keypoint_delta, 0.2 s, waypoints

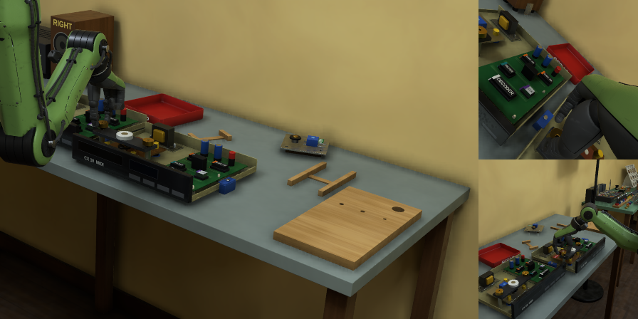R -265 610 1738, 0 100 -1, 35 1 94, 18, tips 20 22 125, 15 66 125, 6 44 74, -10 40 66. Base. Camera 682, 3 37 93, 100 -8 0

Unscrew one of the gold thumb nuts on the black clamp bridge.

R517500481501500507503500497t495504499i500501500m500500500r500500501 B500500500
